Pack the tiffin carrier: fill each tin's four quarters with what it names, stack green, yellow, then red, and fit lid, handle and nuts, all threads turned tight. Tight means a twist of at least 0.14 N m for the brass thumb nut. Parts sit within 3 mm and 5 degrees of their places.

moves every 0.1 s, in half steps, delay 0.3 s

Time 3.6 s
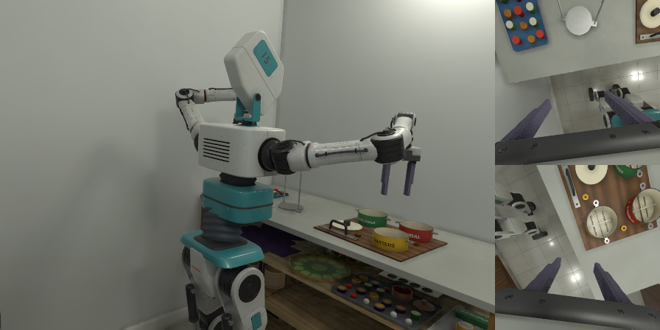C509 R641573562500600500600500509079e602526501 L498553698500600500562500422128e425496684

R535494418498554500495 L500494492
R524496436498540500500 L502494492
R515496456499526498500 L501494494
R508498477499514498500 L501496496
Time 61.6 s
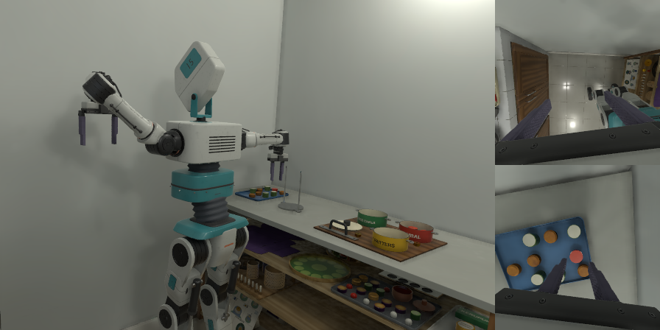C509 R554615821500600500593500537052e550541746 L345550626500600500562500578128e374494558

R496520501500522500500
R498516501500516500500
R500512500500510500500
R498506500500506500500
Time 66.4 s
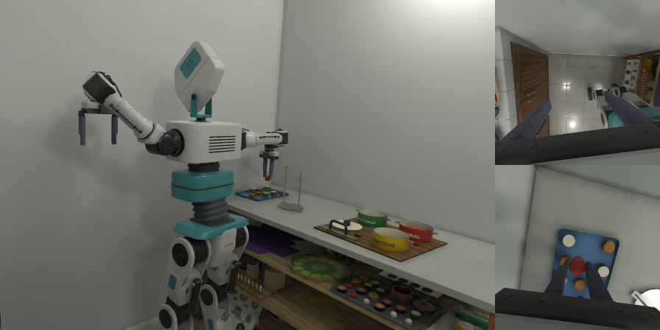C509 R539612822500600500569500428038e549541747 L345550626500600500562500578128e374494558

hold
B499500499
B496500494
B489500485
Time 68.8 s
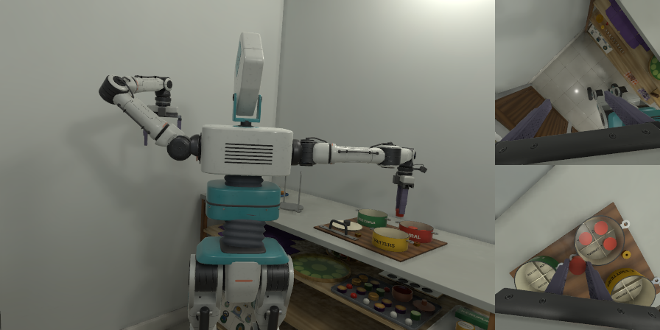C509 R683611647500600500490500400038e637540586 L408550644500600500599500512128e380494576

R499500506
hold
R500500498
hold
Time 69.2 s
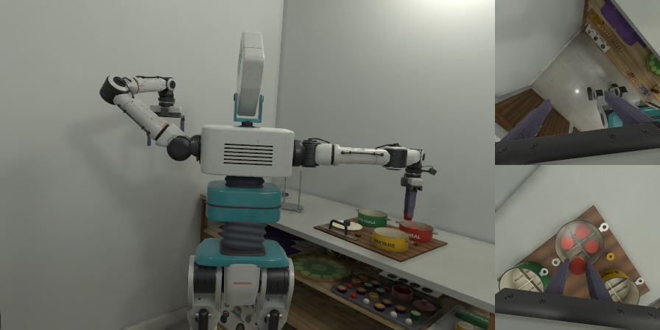C509 R686611634500600500485500401038e638540575 L411550643500600500600500507128e380494576

hold
hold
R500516498
R500532498
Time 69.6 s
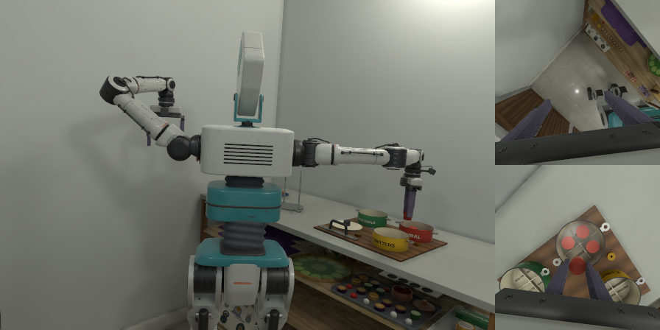C509 R686611634500600500485500401038e638540576 L411550644500600500600500507128e380494576

R500544498
R500552498501500502500
R500554498
R500552500
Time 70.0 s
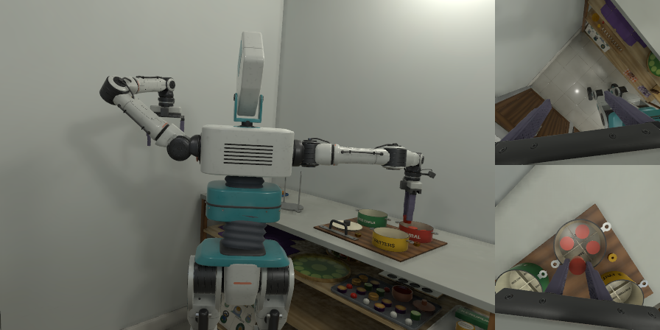C509 R686616634500600500485500401038e638540576 L411550644500600500600500507128e380494576

R500540500
R500526500500500498506
R500512500
R500504500
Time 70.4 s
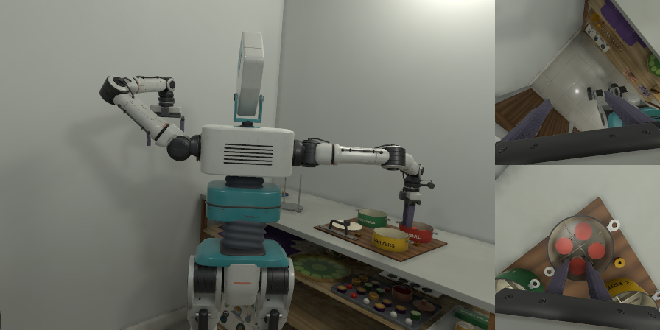C509 R686628634499600500485500401038e639541578 L411550644500600500600500507128e380494576

hold
hold
hold
hold
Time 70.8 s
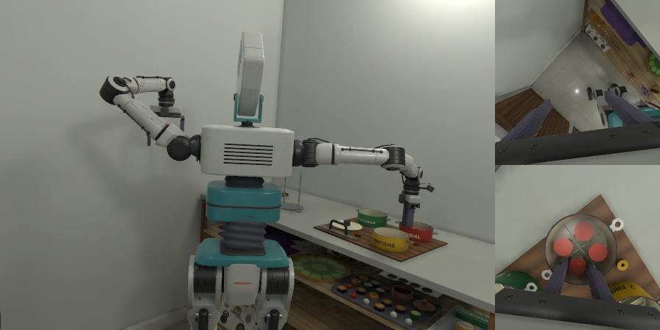C509 R686630634500600500485500401044e639541579 L411550644500600500600500507128e380494576

hold
R500500502
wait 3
R500484500
R500466500
R500446500
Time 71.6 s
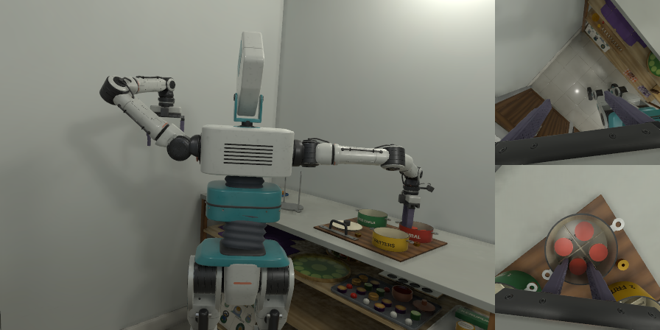C509 R686630634500600500485500401044e639541579 L411550644500600500600500507128e380494576

R497432503500500500504
R476428513500498502500e499502485
R455434522500498502507
R443448529500496500500
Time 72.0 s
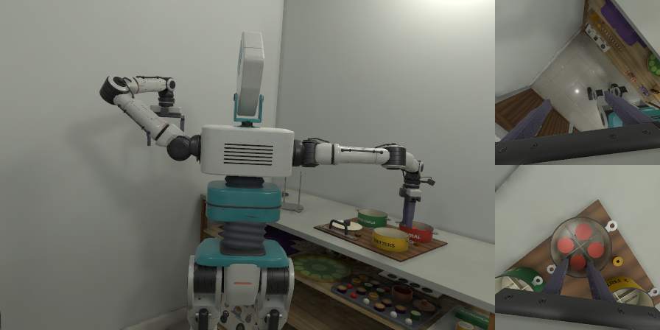C509 R686621634500600500485500401044e638540577 L411550644500600500600500507128e380494576

R441464529500496500508
R454478522
R470488515500498502500
R484496508
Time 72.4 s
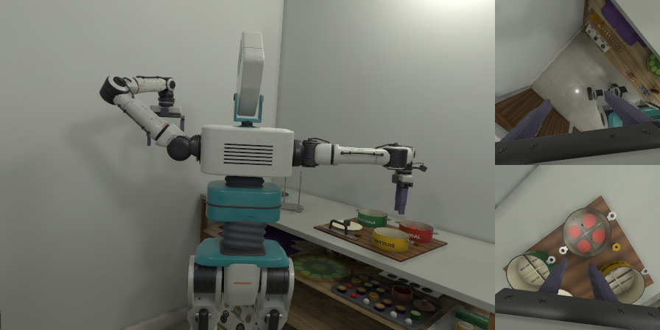C509 R676608639500600500488500401054e638540574 L411550644500600500600500507128e380494576

hold
hold
hold
B501500503
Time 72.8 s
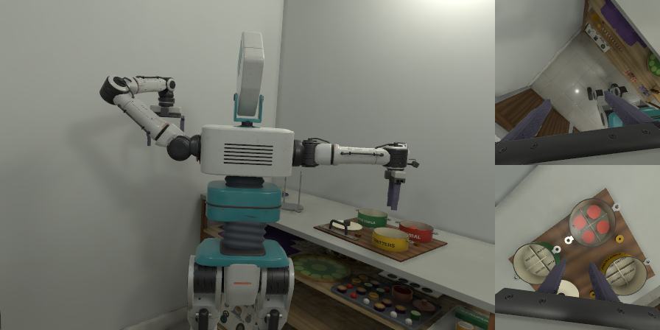C509 R670605642500600500489500401054e638540573 L411550644500600500600500507128e380494576

B505500510
B510500520
R499500504 B515500531
L498502501 B519501541
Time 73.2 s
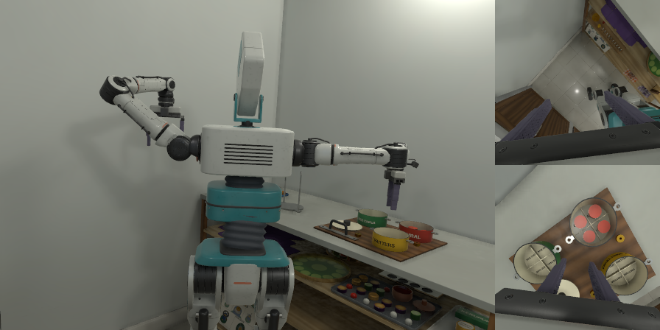C509 R670605643499600500490500401054e638540574 L411550643500600500600500508128e380494576

R499500504 L498500500 B523501550
B527502558
B530502564
R498500501 B532502569
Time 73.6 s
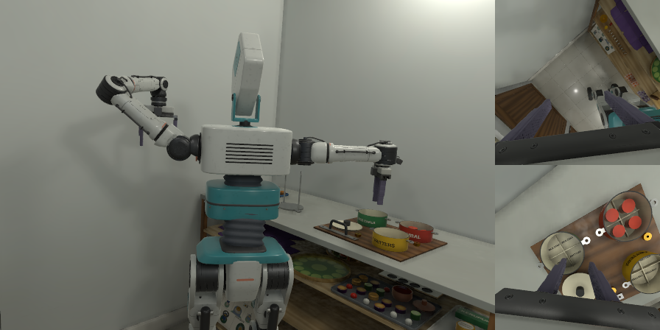C509 R662605664499600500498500400054e636540593 L404550641500600500599500517128e379494571

B534502574
L499500498 B535502576
B536503577
B535503576
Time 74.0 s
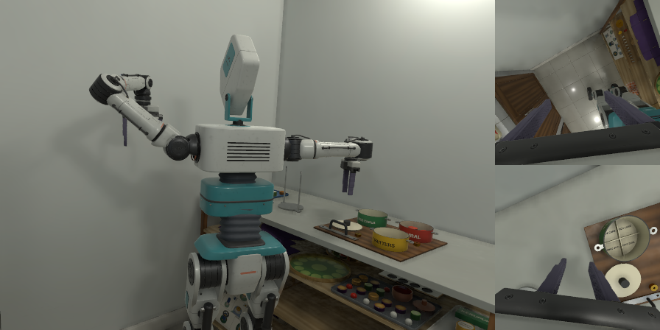C509 R633605712499600500521500402054e626540631 L387550632500600500592500538128e378494560

B534502574
B533502571
L502500500 B530502566
B527502559
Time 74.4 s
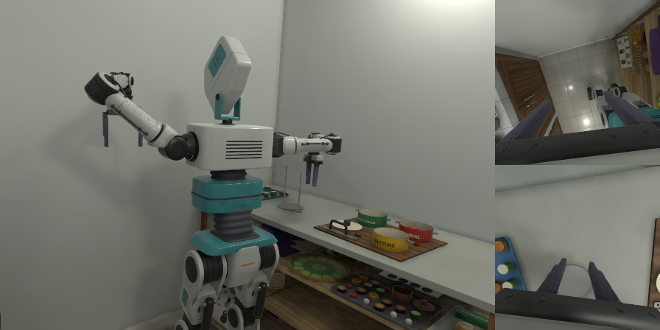C509 R592605755499600500543500410054e604540675 L372550618500600500581500559128e380495546

B524501551
R502500499 B520501543
B515501534
R502500499 L500500500 B511500523
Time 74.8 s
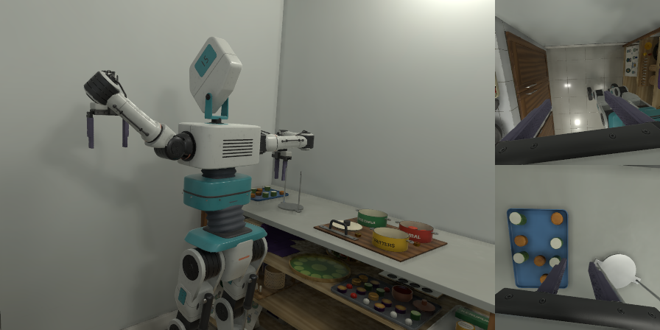C509 R556605779500600500559500419054e578540707 L363550606500600500569500572128e385494535

R504498499 B506500512
R506500499 L501498502
hold
hold
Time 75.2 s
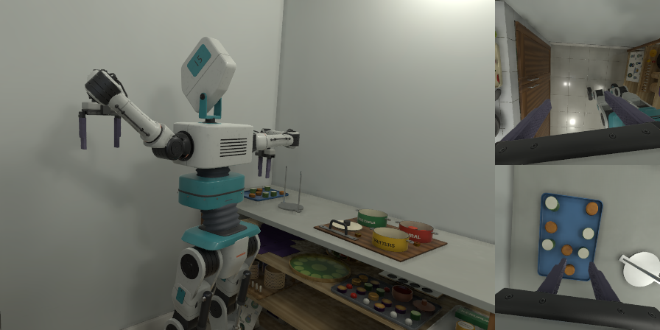C509 R530605791500600500567500426054e561540722 L358550598500600500560500580128e388494530

hold
R498500501
hold
hold
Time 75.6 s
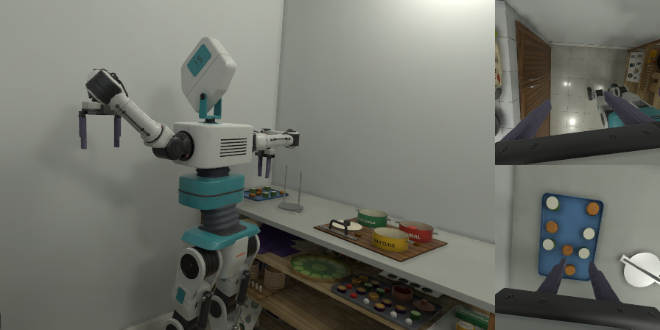C509 R531605791500600500567500426054e561540722 L359550598500600500560500580128e388494530

R487510493
R473522485500498500500
R460534480
R449544473500496500500
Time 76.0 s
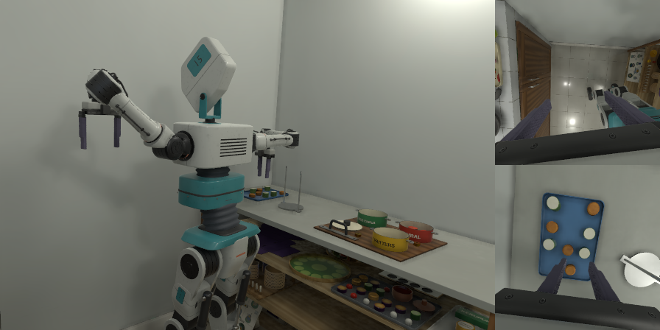C509 R530606791499600500567500426054e561540722 L359550598500600500560500580128e388494530

R447552473
R454554476500498500500
R471544485500498500500
R485530492
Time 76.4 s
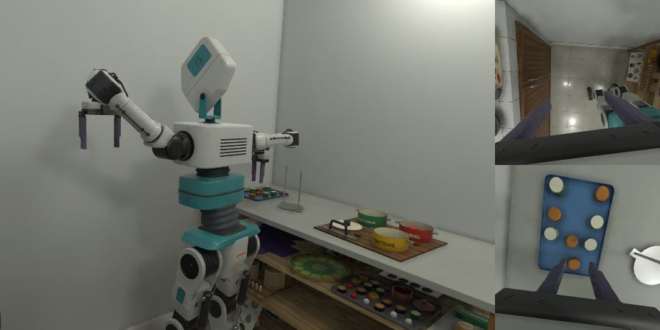C509 R521614786500600500569500428054e561539722 L359550598500600500560500580128e388494530

R494516499
hold
hold
hold
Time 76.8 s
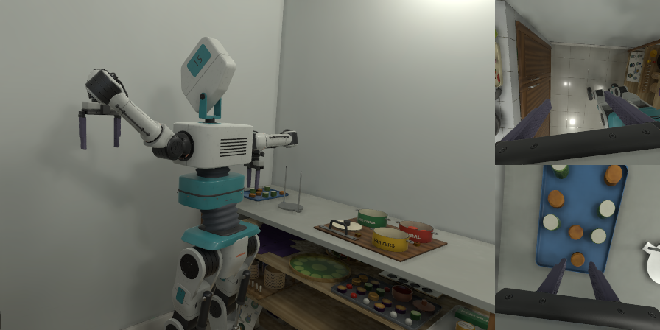C509 R515623783500600500570500428054e559539724 L359550598500600500560500580128e388494530

hold
hold
R502498499
hold
R500500500
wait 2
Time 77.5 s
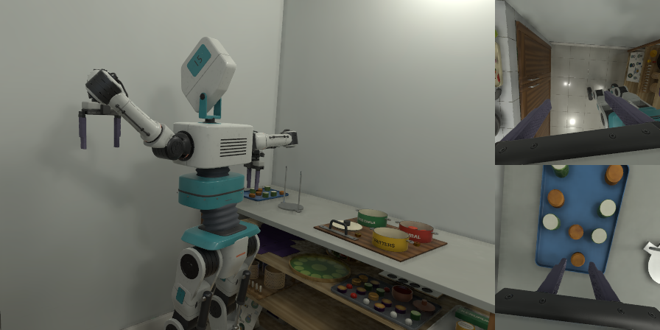C509 R515623783500600500570500428054e559539724 L359550598500600500560500580128e388494530

R500512500
R500526500
R500534500
R500536500
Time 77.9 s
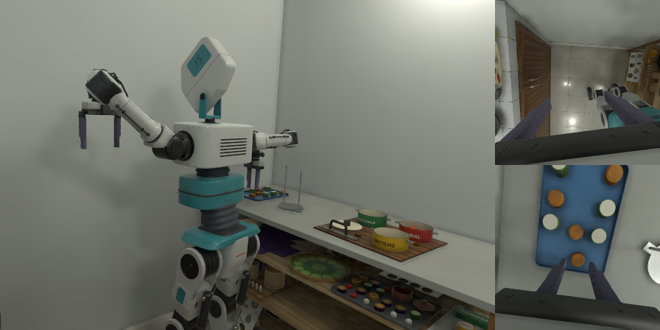C509 R515623783500600500570500428054e559539724 L359550598500600500560500580128e388494530

R500532500
R500524498
R500512500
hold
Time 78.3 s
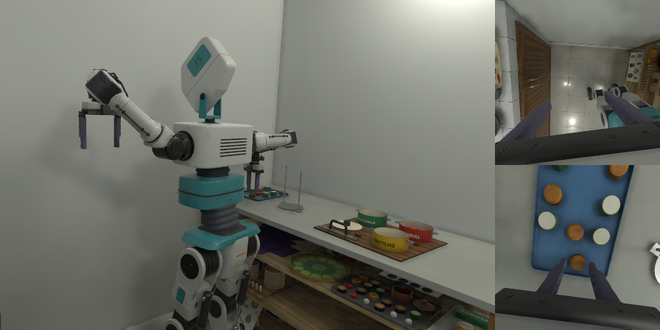C509 R515630783500600500570500428054e558540725 L359550598500600500560500580128e388494530

hold
R500500500500500500481
hold
hold
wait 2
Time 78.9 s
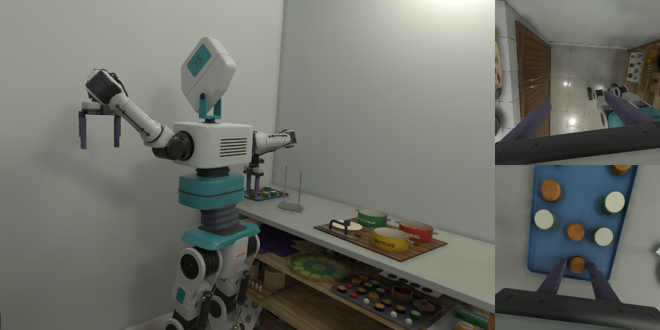C509 R515633783500600500570500428054e557540726 L359550598500600500560500580128e388494530

hold
R500498500
R500490500
R500478500
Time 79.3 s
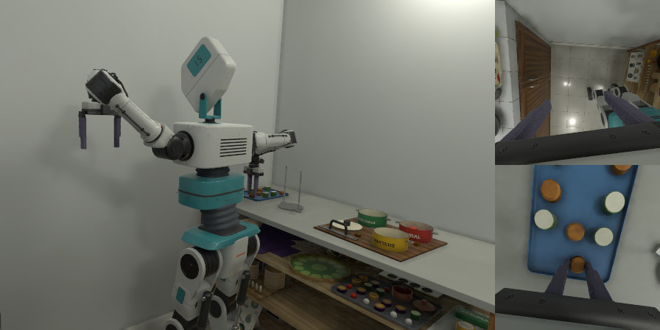C509 R515633783500600500570500428037e557540726 L359550598500600500560500580128e388494530

R500462500
R500450498e511502490
R506430491e520502478
R514414483e523498473
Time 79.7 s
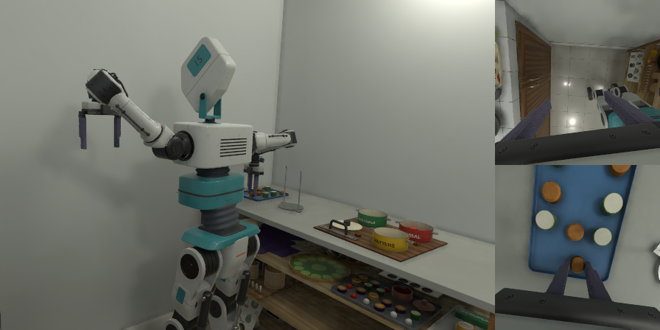C509 R515631783500600500570500428035e558540725 L359550598500600500560500580128e388494530

R519408472e527496467
R523408466498498500500e524498469
R525410465
R527414463
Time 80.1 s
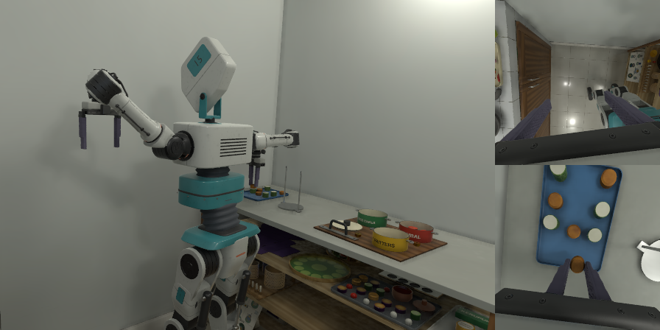C509 R517615781500600500570500428035e562539721 L359550598500600500560500580128e388494530

R527414463
R527412463e515470471
R525418465e512444468
R522426468498498500500e508440469
